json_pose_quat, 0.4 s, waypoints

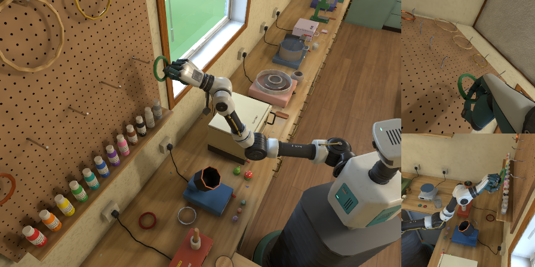R 657 -495 713, 78 -62 -9, 38 34 86, 0, tips 18 36 105, 19 56 108, 6 45 63, -10 43 56, -22 42 51. Camera 755 329 1303, -18 -64 -75, -96 27 0
{"arm": {"position": [0.657, -0.495, 0.713], "rotation": [0.662, 0.560, 0.482, 0.124], "gripper": 0.000, "thumb": [0.018, 0.036, 0.105], "index": [0.019, 0.056, 0.108], "middle": [0.006, 0.045, 0.063], "ring": [-0.010, 0.043, 0.056], "little": [-0.022, 0.042, 0.051]}}

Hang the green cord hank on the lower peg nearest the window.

{"arm": {"position": [0.694, -0.526, 0.714], "rotation": [0.663, 0.560, 0.482, 0.124], "thumb": [0.020, 0.048, 0.100], "index": [0.022, 0.042, 0.097], "ring": [-0.011, 0.042, 0.056]}}
